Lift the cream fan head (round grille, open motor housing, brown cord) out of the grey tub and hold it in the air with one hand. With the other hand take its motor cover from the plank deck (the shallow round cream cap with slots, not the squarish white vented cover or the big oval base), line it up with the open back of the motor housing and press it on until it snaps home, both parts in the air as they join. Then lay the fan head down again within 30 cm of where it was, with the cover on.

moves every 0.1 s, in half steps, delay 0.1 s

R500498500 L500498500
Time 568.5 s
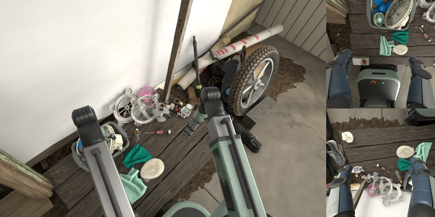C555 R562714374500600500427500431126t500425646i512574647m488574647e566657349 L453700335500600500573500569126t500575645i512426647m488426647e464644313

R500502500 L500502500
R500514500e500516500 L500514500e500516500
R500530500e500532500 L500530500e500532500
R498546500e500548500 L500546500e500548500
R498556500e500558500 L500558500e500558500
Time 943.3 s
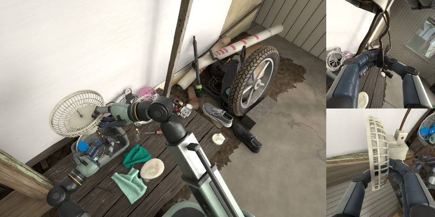C555 R458649341412546513545589493000t500507638i512521650m488519650e525636319 L467687335557493582567446449008t500512644i512488646m488486646e450694268

L517484496510510457500
L517486496511514460500
L515486497513518462500
L515486497513520462500
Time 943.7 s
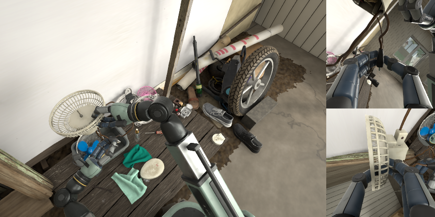C555 R458649341412546513545589493000t500507638i512521650m488519650e525636319 L470684335559474577548435441008t500512644i512488646m488486646e452701271

L513486497515520462500
L515484497516520465500
L515486497516520465500
L515484497517520463500t500470482i500528485m500529484
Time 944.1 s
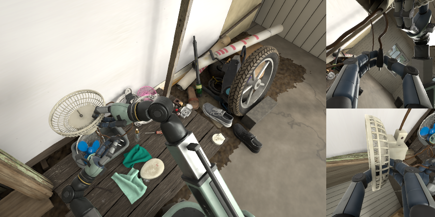C555 R458649341412546513545589493000t500508638i512521650m488519650e525636319 L472681334559453566524432431008t500512644i512488646m488486646e453709276

L515486497517518463500
L515486495516514467500
L517490496515512473500
L518496494508508481500
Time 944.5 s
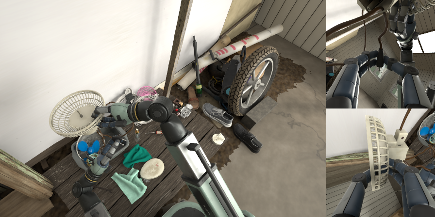C555 R458649341412546513545589493000t500507638i512521650m488519650e525636319 L475678333553435554502437423008t500512644i512488646m488486646e458715281

L518500494504504491500
L513500495
L511502496
hold
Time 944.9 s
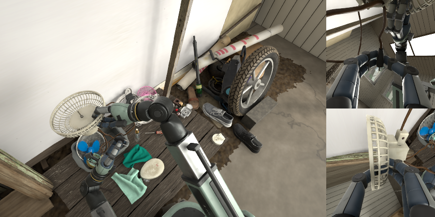C555 R458649341412546513546589493000t500507638i512521650m488519650e525636319 L477678332550430551496439421008t500512644i512488646m488486646e461717281

hold
L504498499
hold
hold
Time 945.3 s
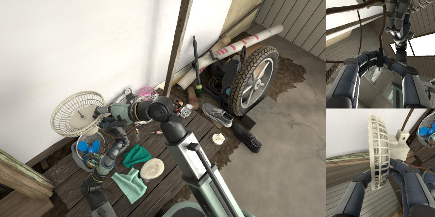C555 R458649341412547513546588493000t500508637i512522650m488519650e525636319 L478678332550430551496439421008t500512644i512488646m488486646e462717281

hold
hold
hold
hold
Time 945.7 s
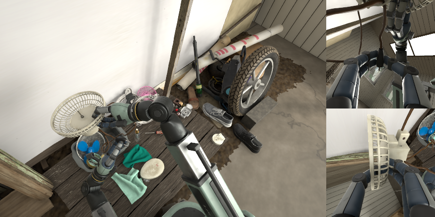C555 R458649341412547513546588493000t500507638i512521650m488519650e525636319 L478678332550430551496439421008t500512644i512488646m488486646e462717281

hold
Lt500470483m500530483
hold
hold
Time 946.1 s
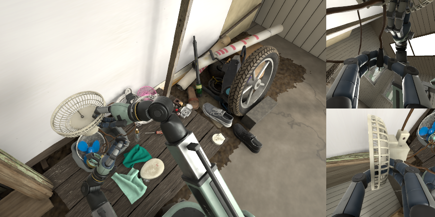C555 R458649341412547513546588493000t500508637i512522650m488519650e525636319 L478678332550430551496439421008t500512644i512488646m488486646e462717281

L507502497
L513504495
L518506492
L521508490
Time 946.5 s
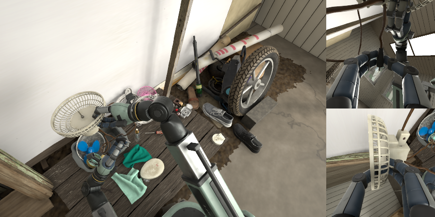C555 R458649341413547513546588493000t500507637i512522650m488519650e525636319 L479679332550430551496439421008t500512644i512488646m488486646e463717280

L520506492
L515504495
Rt500523477i500462483
hold
